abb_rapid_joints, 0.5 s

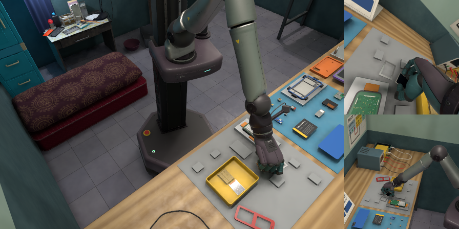R joints -15 42 -6 100 -14 2 22, 614 102 810, -1 1 -100, 100 6 -1, 18, tips 16 21 107, 18 65 108, 6 43 70, -10 41 62, -21 40 56. Torso joints 618. Base. Camera 886 -327 1550, -62 21 -76, 34 94 -2
MoveAbsJ [-15.1,42.0,-6.5,100.2,-13.6,1.6,22.1], vmax, fine, tool0;
g_MoveTo 18.1;
Set_thumb [16.1,21.2,106.8];
Set_index [17.6,65.2,107.8];
Set_middle [6.4,43.5,69.7];
Set_ring [-9.5,40.9,61.5];
Set_little [-21.4,39.6,56.0];
Set_torso [618.0];
Set_base [0.0,0.0,0.0];

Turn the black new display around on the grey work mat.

MoveAbsJ [-33.6,45.8,-27.1,101.8,-2.7,3.3,35.5], vmax, fine, tool0;
g_MoveTo 2.7;
Set_thumb [16.6,23.0,105.3];
Set_index [18.3,60.6,106.1];
Set_middle [6.4,43.5,69.8];
Set_little [-21.2,39.6,56.0];
Set_base [-0.1,0.0,0.0];
